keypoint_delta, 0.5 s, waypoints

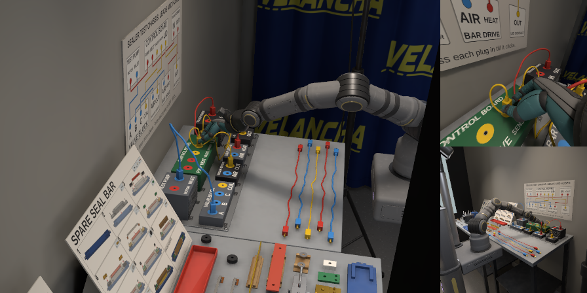R -28 886 1823, -69 71 -15, -17 3 98, 1, tips 19 31 104, 13 51 105, 5 38 53. Base. Camera 969, 2 44 90, 100 -3 0

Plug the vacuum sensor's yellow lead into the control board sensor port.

R499489501501502502502502493t499532482i508466480m500500500 B500500500
